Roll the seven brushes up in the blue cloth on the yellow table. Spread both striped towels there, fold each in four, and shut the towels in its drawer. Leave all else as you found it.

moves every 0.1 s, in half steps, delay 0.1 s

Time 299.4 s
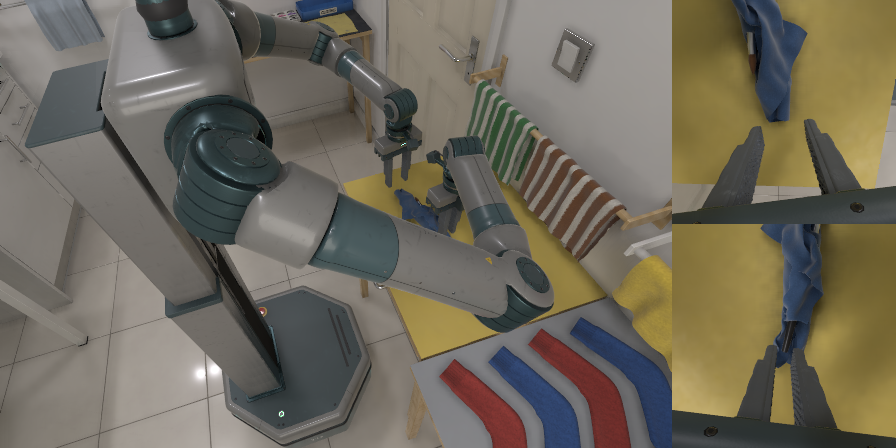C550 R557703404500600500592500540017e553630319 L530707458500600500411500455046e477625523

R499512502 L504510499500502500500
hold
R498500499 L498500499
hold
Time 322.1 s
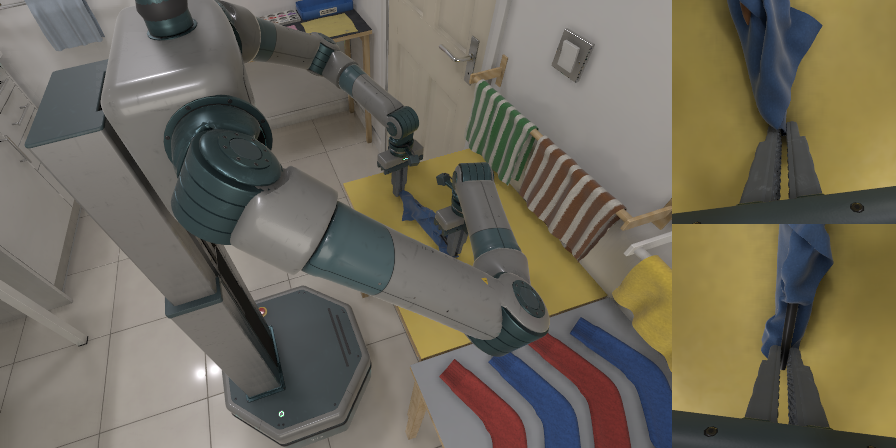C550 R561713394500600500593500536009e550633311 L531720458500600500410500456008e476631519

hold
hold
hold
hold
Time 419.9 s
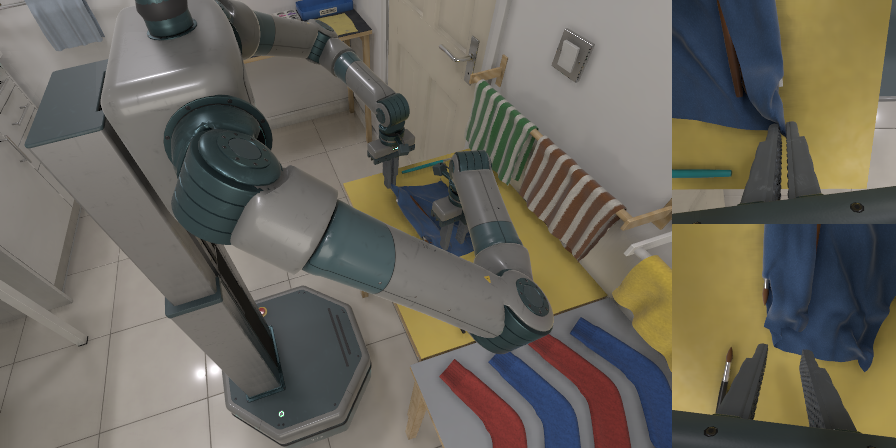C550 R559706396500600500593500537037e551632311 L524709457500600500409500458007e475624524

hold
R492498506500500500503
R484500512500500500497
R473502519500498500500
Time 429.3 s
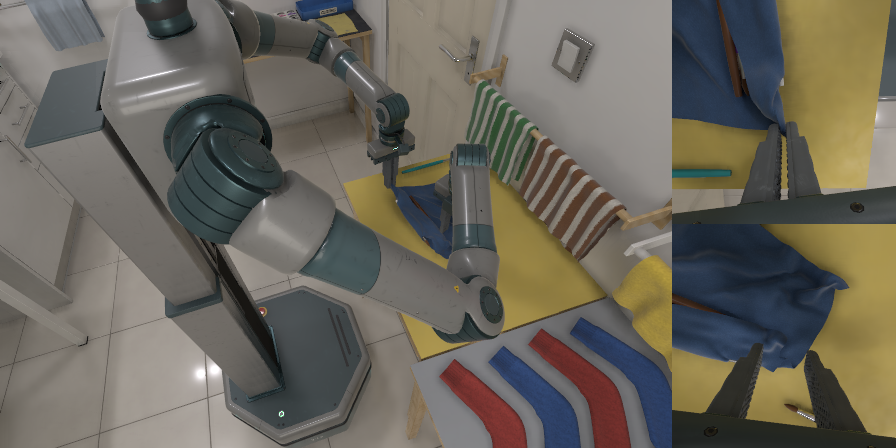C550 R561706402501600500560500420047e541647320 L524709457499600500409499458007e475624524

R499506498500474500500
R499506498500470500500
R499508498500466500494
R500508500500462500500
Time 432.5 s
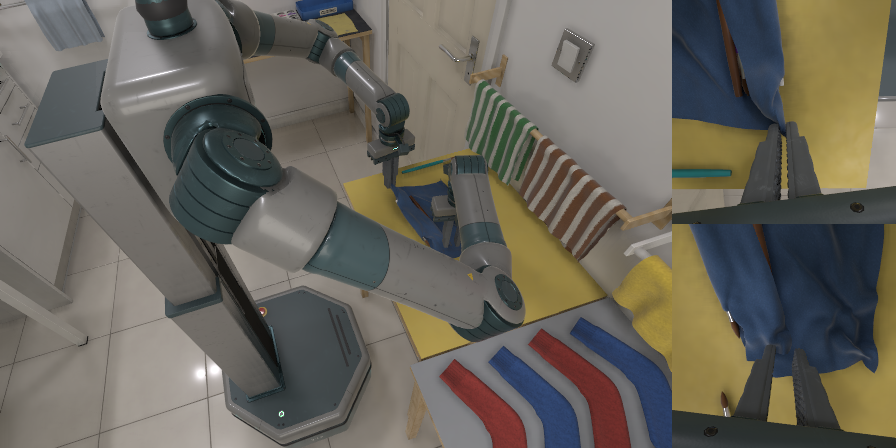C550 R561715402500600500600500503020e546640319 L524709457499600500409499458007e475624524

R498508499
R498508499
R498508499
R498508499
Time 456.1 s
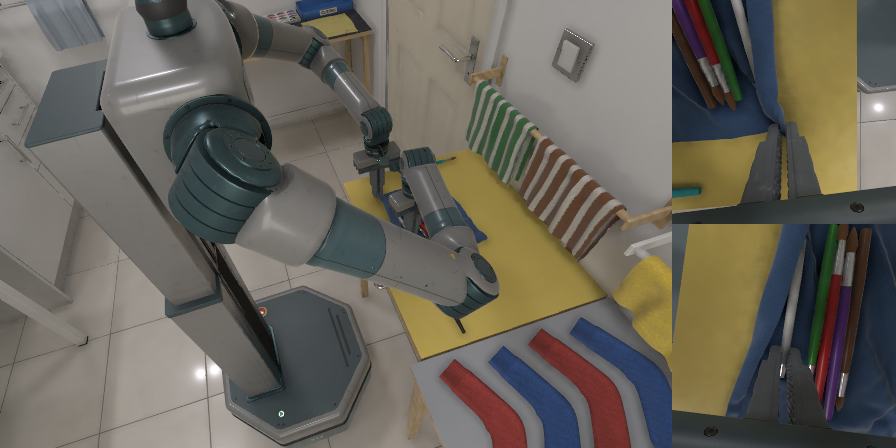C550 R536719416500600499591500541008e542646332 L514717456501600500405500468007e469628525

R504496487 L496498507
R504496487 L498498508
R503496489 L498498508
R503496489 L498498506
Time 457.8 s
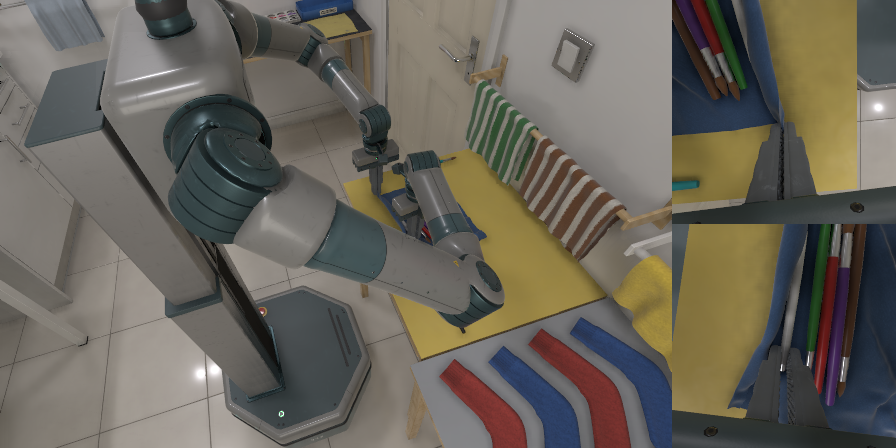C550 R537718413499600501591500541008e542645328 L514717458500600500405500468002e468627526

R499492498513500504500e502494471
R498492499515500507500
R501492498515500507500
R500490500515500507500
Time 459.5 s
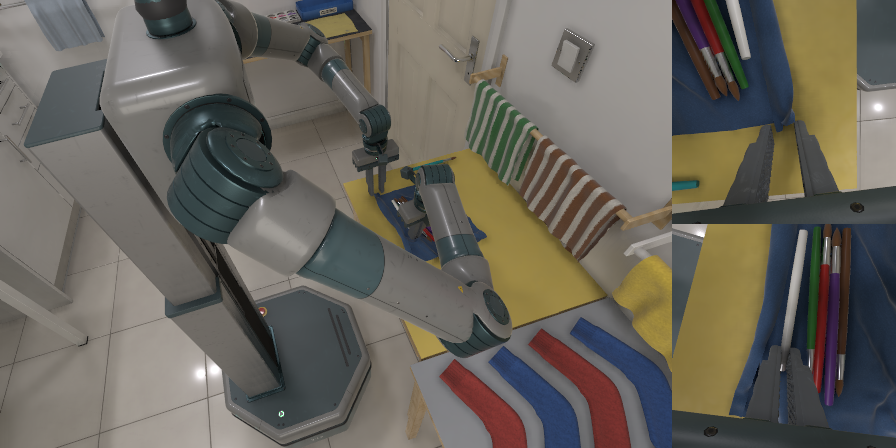C550 R537716413492598520591499541008e541645315 L514717458500600500405500468024e468627526

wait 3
L501494498
L500484500
L501474498
L501464498502498501500
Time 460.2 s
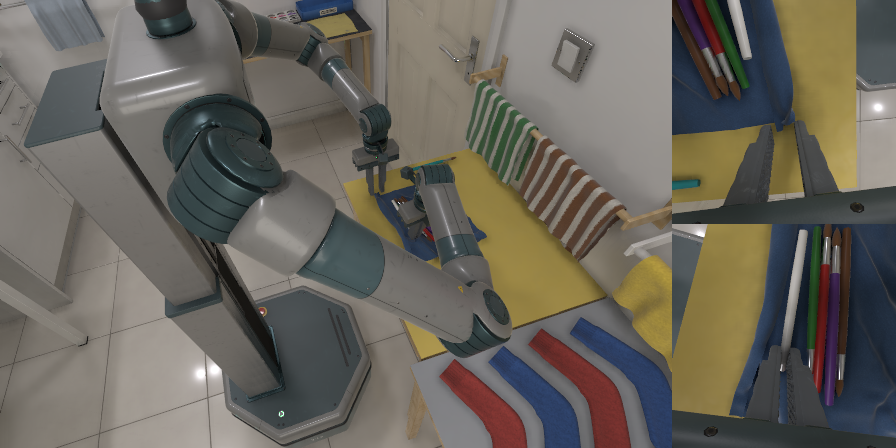C550 R537716413492598520591499541008e541645315 L514716459500600500405500468024e468626526

L502456492502496501500
L506452487
L511450478500496500500
L517452470500496500500
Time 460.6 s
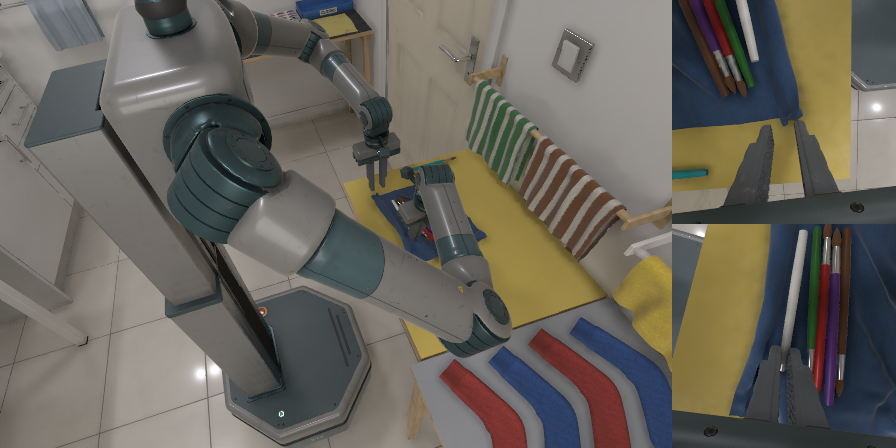C550 R537716413492598520591499541008e541645315 L514710458500600500406500466024e469624527

L524456461500494500500
L527462452
L530470449500494500503
L531478445
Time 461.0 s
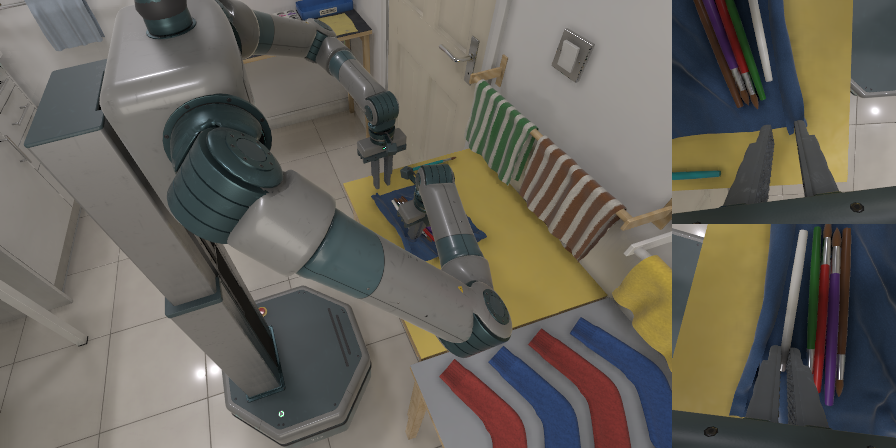C550 R537716413492598520591499541008e541645315 L518703452500600500407500464025e474623525

L529486444500494500494
L529492446e553508457
L526498447500496500500
L523504453500496500500
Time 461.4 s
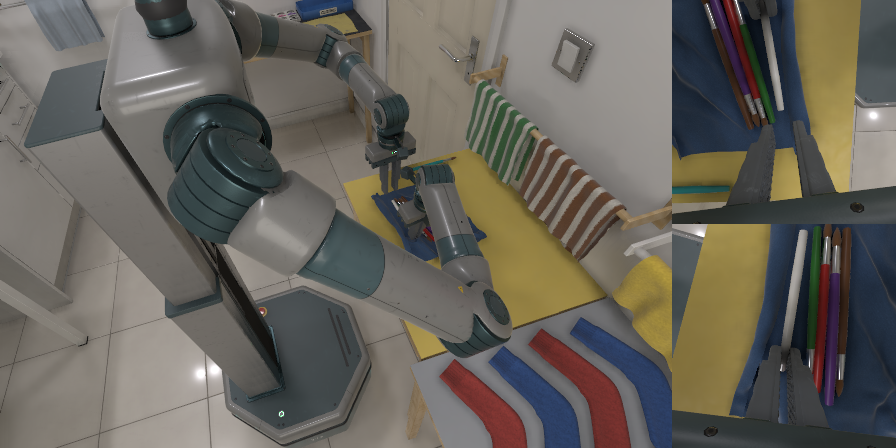C550 R537716413492598520591499541008e541645315 L523701444500600500408500461021e482625518

L518508460
L514512467500496500500
L508512473
hold
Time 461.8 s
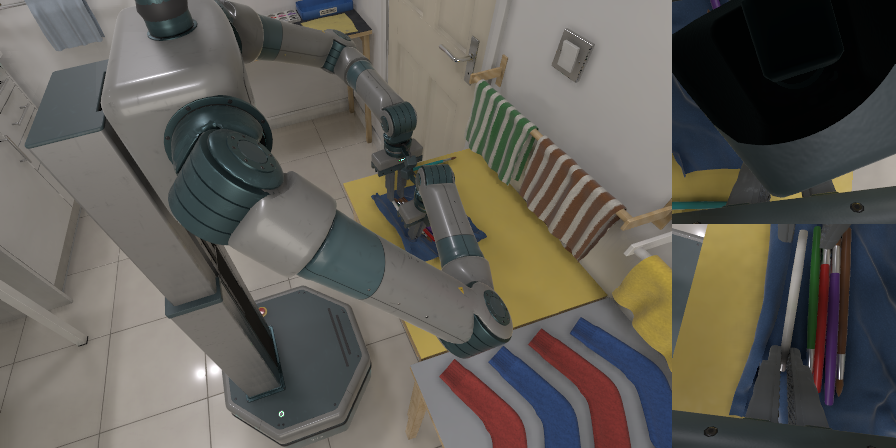C550 R537716413492598520591499541008e541645315 L526703437500600500409500459021e488627513

hold
hold
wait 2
L498506499
L500516500
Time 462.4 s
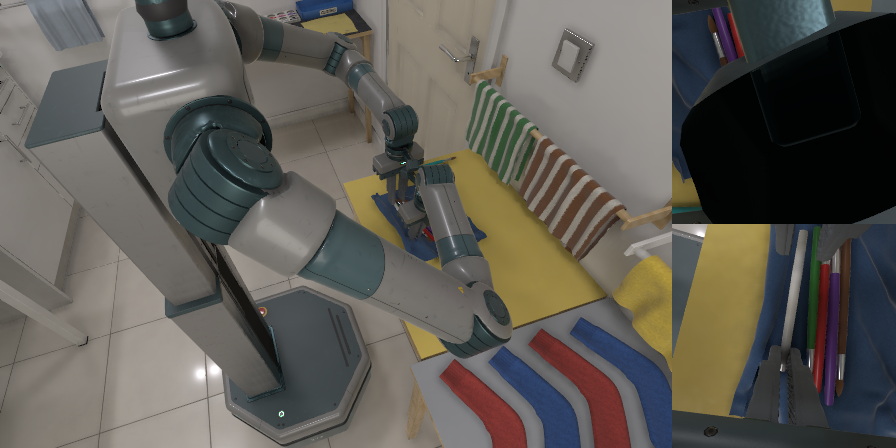C550 R537716413492598520591499541008e541645315 L527704436500600500409500459021e489628511

L498526499
L498532499
L498532499
L498530499
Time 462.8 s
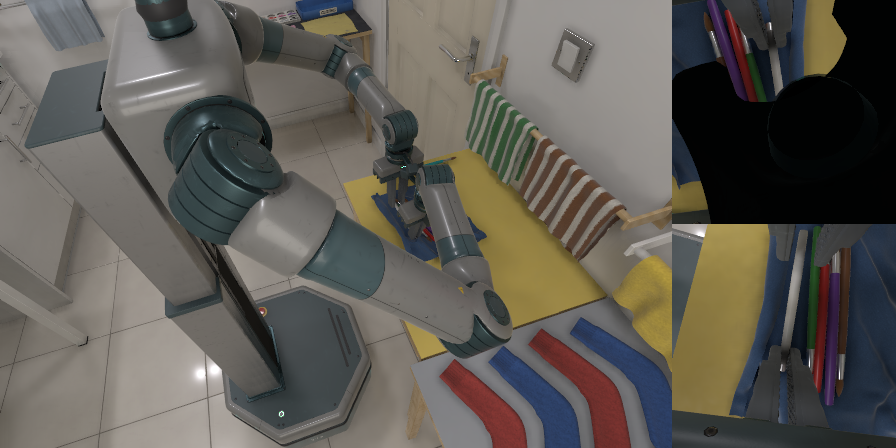C550 R537716413492598520591499541008e541645315 L527708436500600500409500459021e488630511

hold
hold
hold
L498500499500500500495
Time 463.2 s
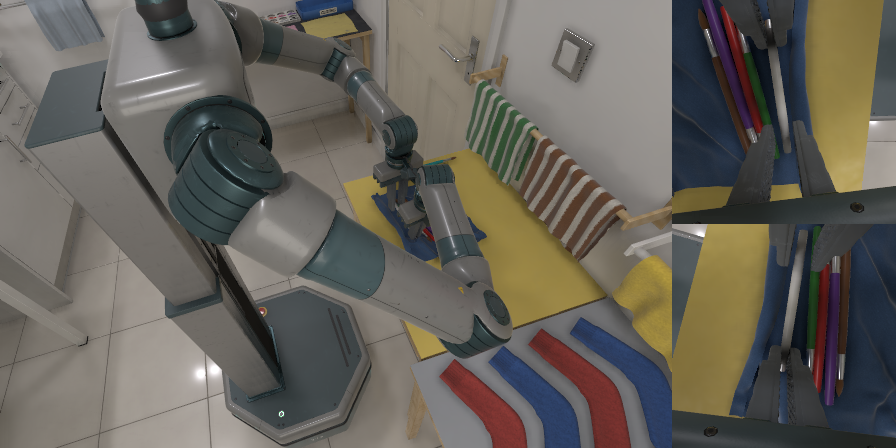C550 R537716413492598520591499541008e541645315 L527711436500600500409500459021e487631510

hold
L498500499500500500495
hold
L498498499500500500497
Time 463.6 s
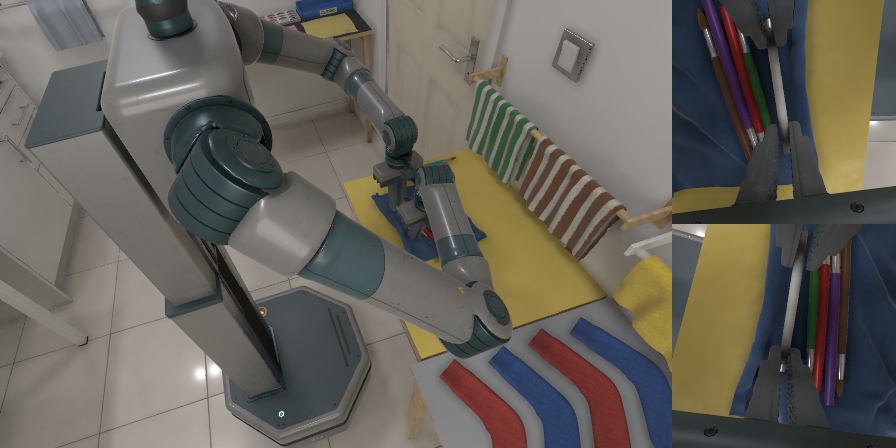C550 R537716413492598520591499541008e541645315 L527711436500600500409500459013e487631510

hold
R498498499 L498498499500500500497
hold
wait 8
R498498499500500500510
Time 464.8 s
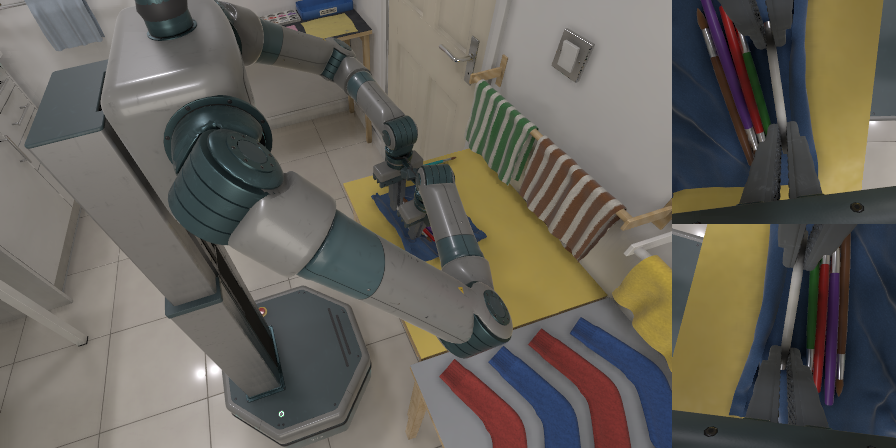C550 R538716413492598520591499541008e542645315 L527711436500600500409500459008e487631510

hold
hold
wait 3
R499494498
R499488498498500499500
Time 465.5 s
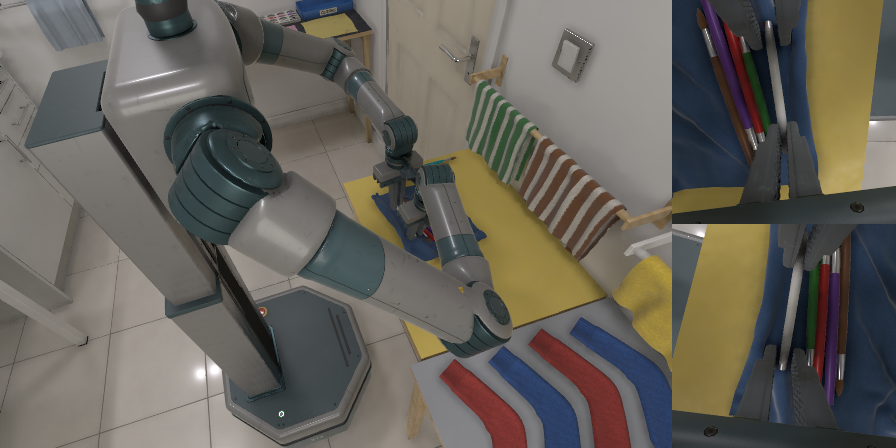C550 R537715413492598520591499541018e542645315 L527711436500600500409500459008e487631510

R500478494496500499500
R503472490494500498500
R507468485493502496500
R513466479493502496500
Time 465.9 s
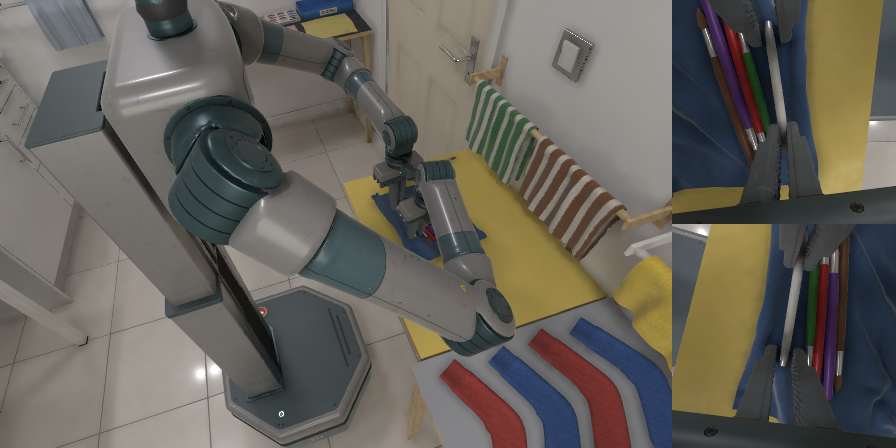C550 R538713412492598518591500541018e542644315 L527711436500600500409500459008e487631510

R517468472491502495500
R521474465490502497500
R525484459489502497497
R528494456489502497500
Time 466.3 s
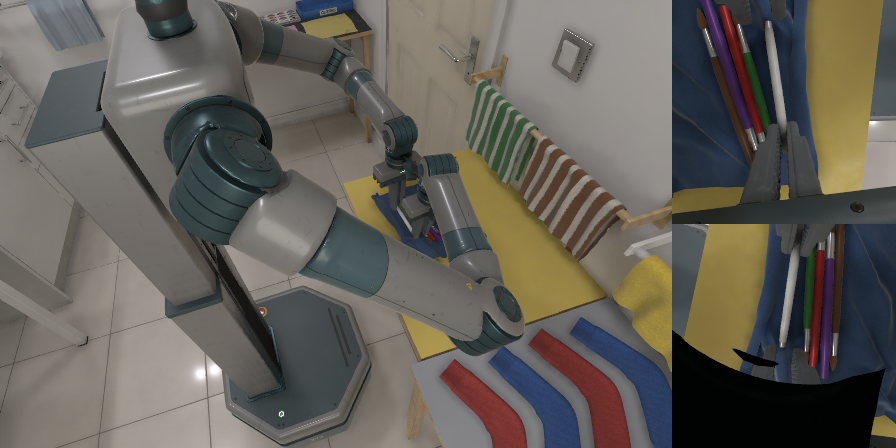C550 R541708408495599513592499540018e545641314 L527711436500600500409500459008e487631510

R528504456489502497495
R528514456491502495495
R525520459491502495496
R521526465491502495497
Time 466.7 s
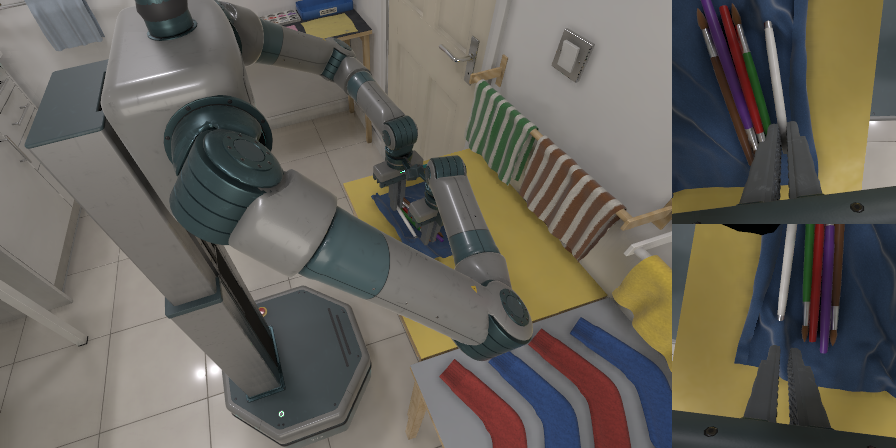C550 R545709401497600508592500539008e546639312 L527711436500600500409500459008e487631510

R517530472491502495500
R515532479491502495497
R509532484493502496500
R505528491494502498500
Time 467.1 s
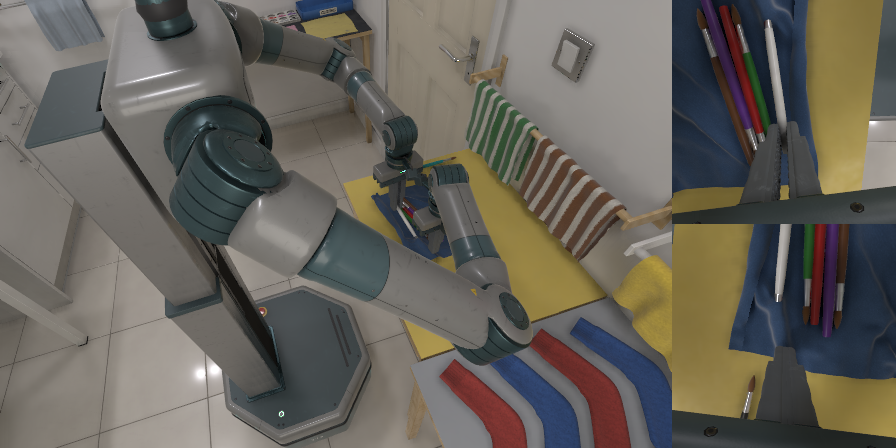C550 R549714397500600503593499538000e545639310 L527711436500600500409500459008e487631510

R502522494494502498500
hold
hold
hold
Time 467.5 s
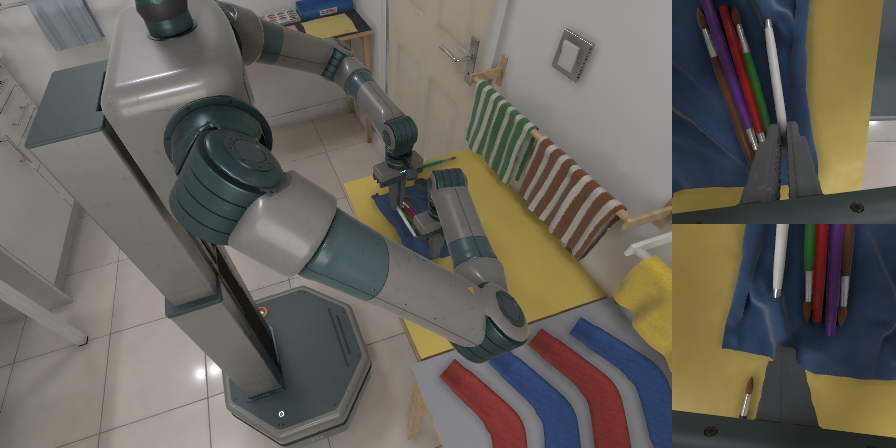C550 R549717396500600500593500537000e545640311 L527711436500600500409500459008e487631510

hold
R498500499
hold
R498502499
R498504499
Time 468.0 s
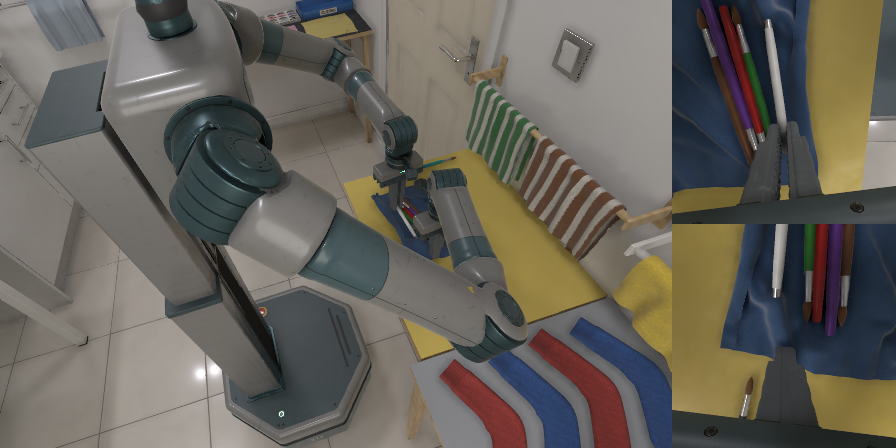C550 R549718396500600500593500537000e545640312 L527711436500600500409500459008e487631510

R498506499
R498506499
R498504499
R498504499
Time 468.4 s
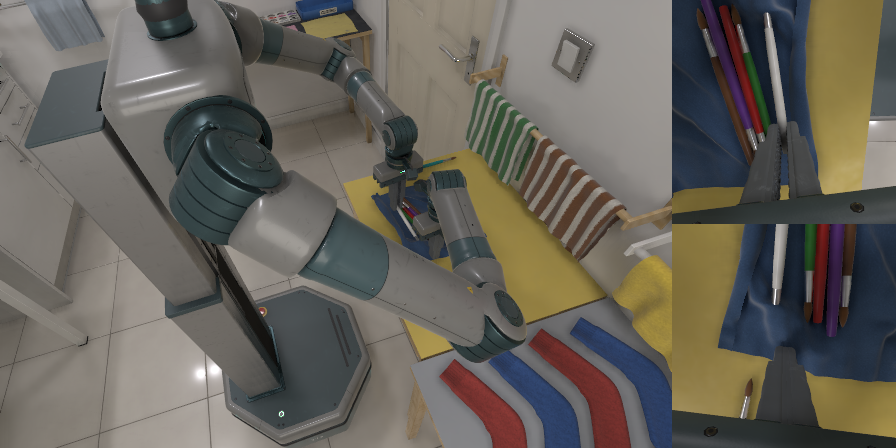C550 R549719396500600500593500537000e544641312 L527711436500600500409500459008e487631510

R498504499
R498504499
R498504499
hold
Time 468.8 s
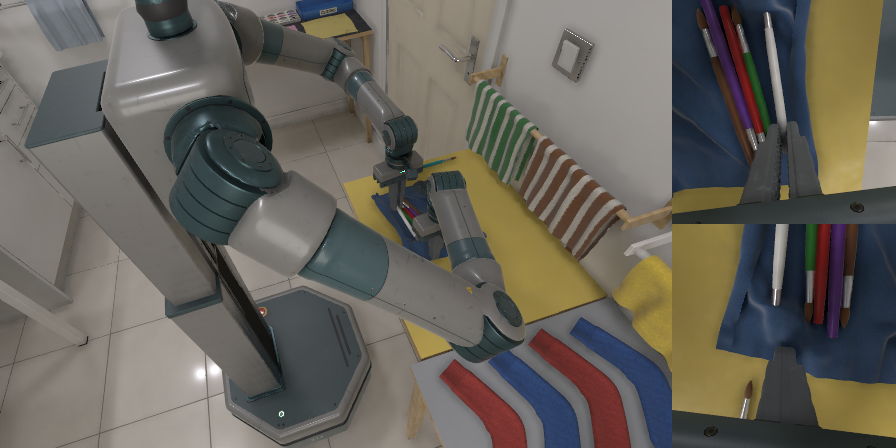C550 R549719396500600500593500537000e544641312 L527711436500600500409500459008e487631510

hold
hold
L498498501
R498502499 L496496505
L495496511
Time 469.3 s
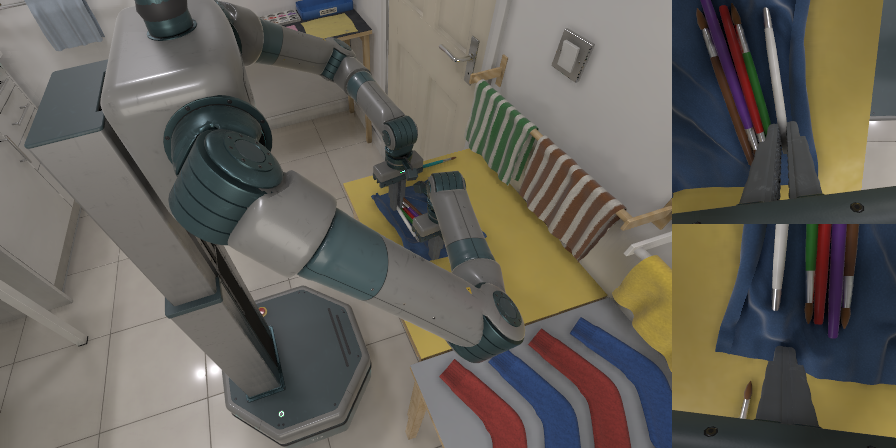C550 R549720396501600500593499537000e544641312 L527711436500600500409500459008e487631510

L494494513
L492494514
L492494514
L492496514
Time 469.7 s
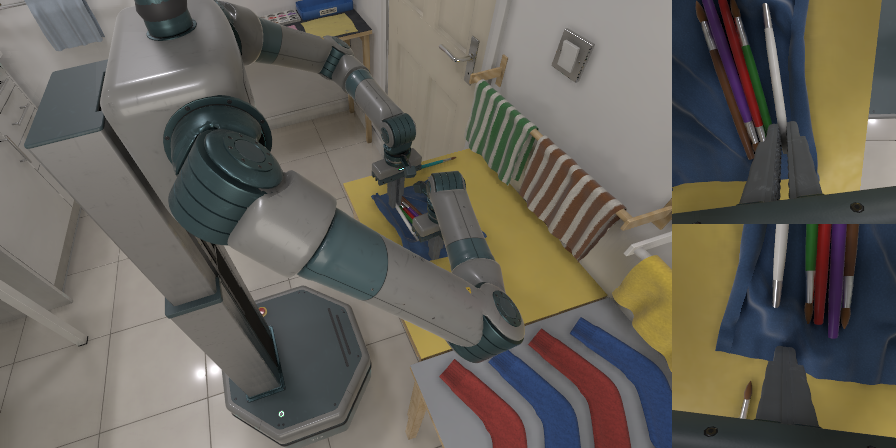C550 R549720396501600500593499537000e544641312 L526710438500600500409500459008e485631512

L493496515
L492496514
L492494512
L492494512
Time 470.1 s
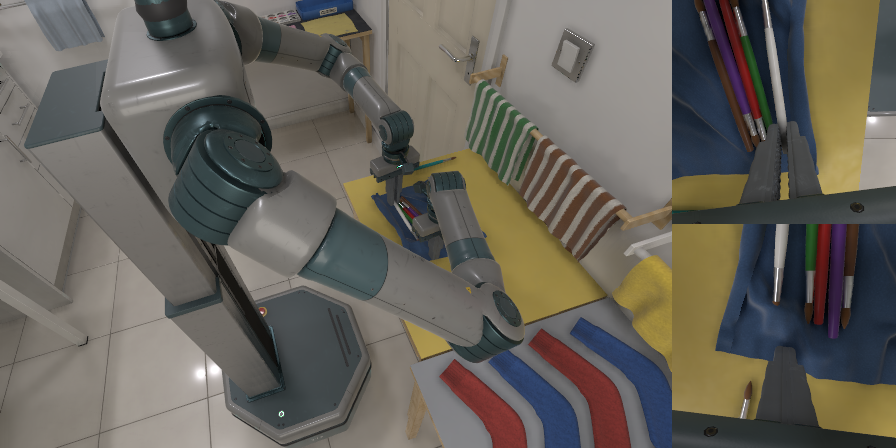C550 R549720396501600500593499537000e544641312 L525710441500600500409500459008e484630514

L492494512
L493494515
L493494515
L493496515
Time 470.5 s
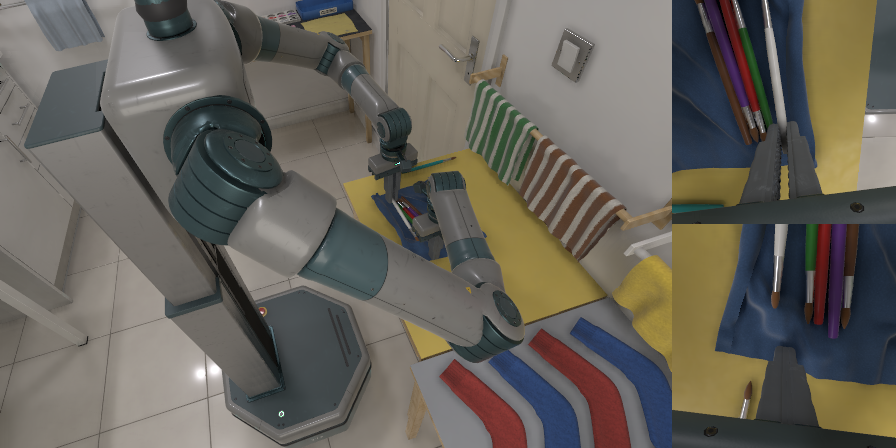C550 R549720396501600500593499537000e544641312 L524709443500600500409500459008e483629515

L492496514
L492496514
L492494514
L492494512
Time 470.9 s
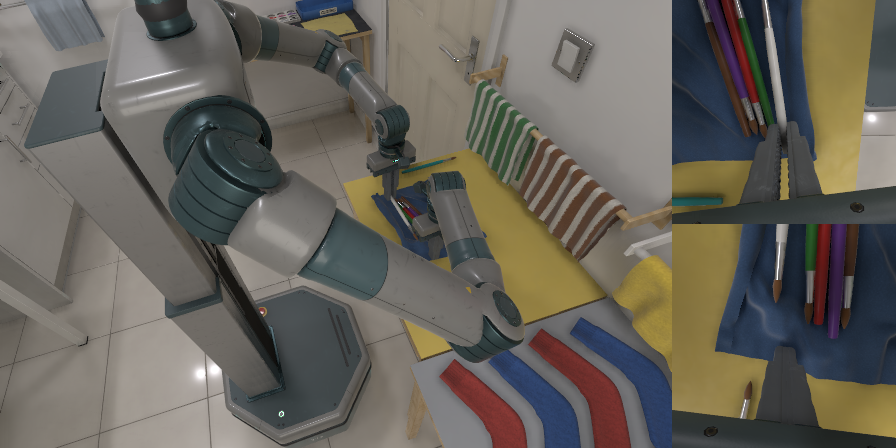C550 R549720396501600500593499537000e544641312 L523709445500600500409500459008e481628517

L492494512
L492494512
L492496514
L493496515
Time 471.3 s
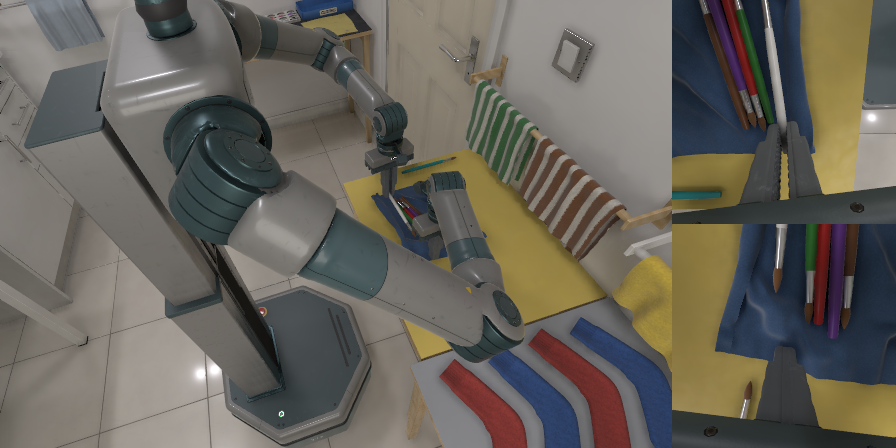C550 R549720396501600500593499537000e544641312 L522708447500600500409500459008e479627519

L493496515
L492494514
L492494514
L492494512
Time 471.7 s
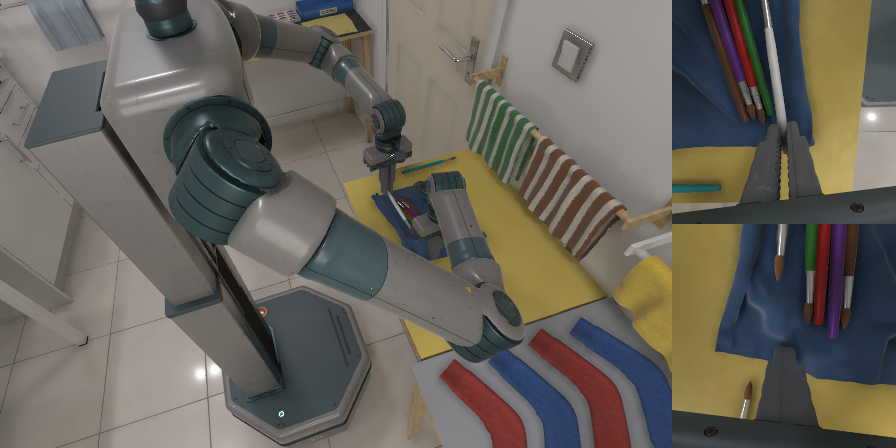C550 R549720396501600500593499537000e544641312 L521708449500600500409500459008e478627521

L492494512
L492494512
L495496511
hold
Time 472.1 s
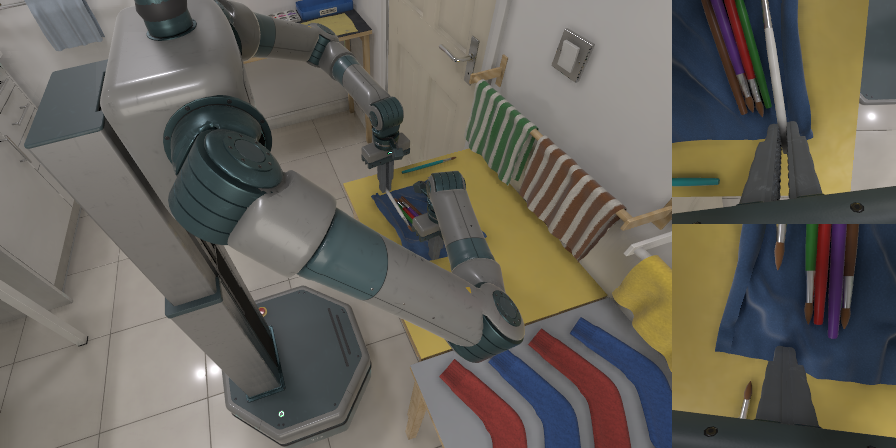C550 R549720396501600500593499537000e544641312 L520707452500600500409500459008e476626522

hold
hold
R499492496 L503496497498500499500
R500482492502502501500 L506494493497498497500
R501470484 L514496489493496496500
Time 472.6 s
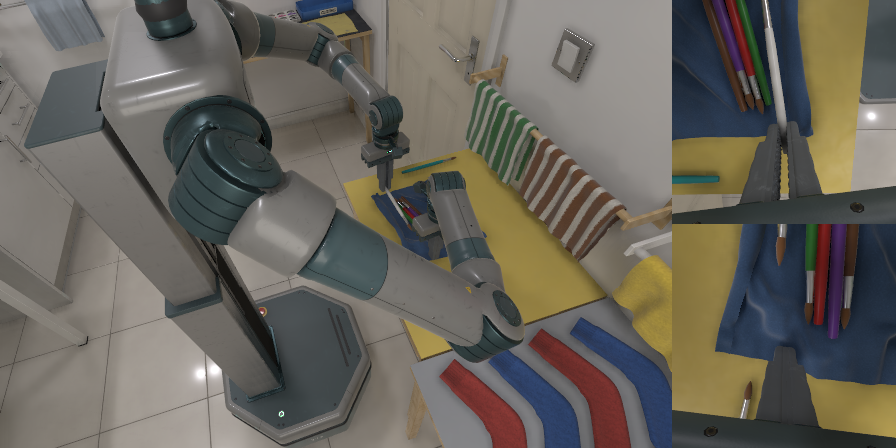C550 R549720396500600500593500537000e544641312 L520707452500600500409500459008e475625523

R500462473500504500500 L519500485491496495500
R499460460500504500500 L524504482487494494500
R501464448500504500508 L527510479486494492500
R502468438500504500500 L527512479486494492500
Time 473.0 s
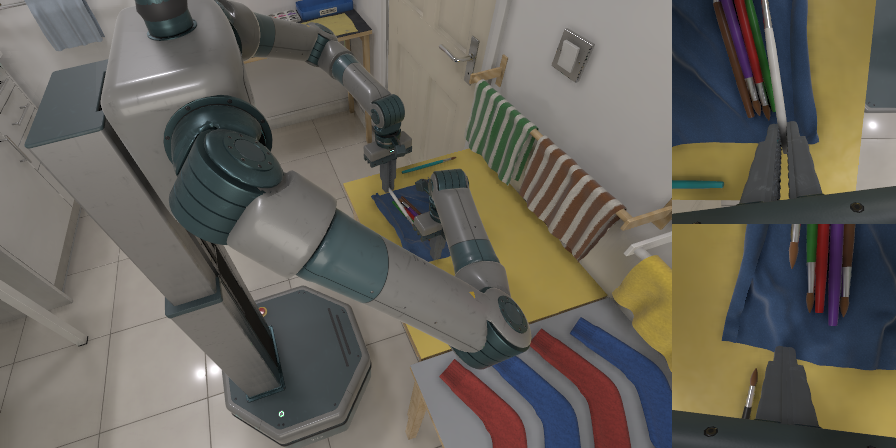C550 R549715393500600501594499535000e545639308 L523707450502600495410500457008e475626523

R500472431500504500510 L527516479486494492500
R501478427500506500500 L527516481486494492500
R502484425499506502505 L522518482486496492500
R502490425 L517518486489496495500
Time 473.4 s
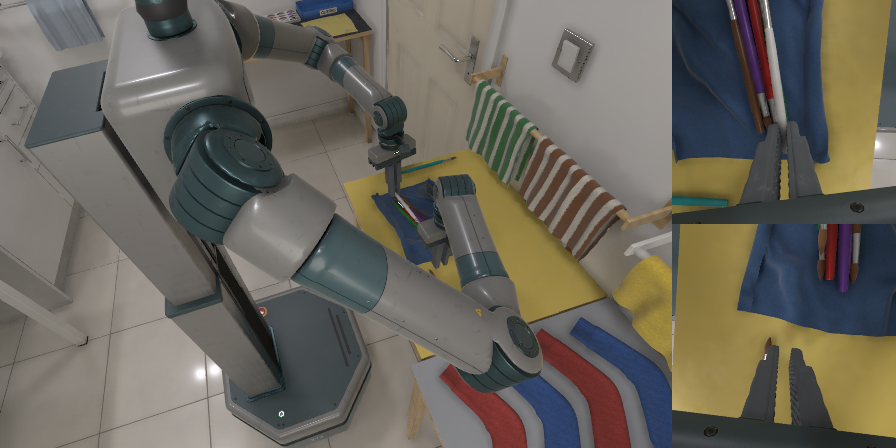C550 R550710383501600501594499533013e544636298 L527709447506599488411500454008e473628523

R501494427499504502504 L511518491491496495500
R502498432500504500500 L506516495
R502502438500504500500 L503514497
R503506449500504500500 L500514500499500498500
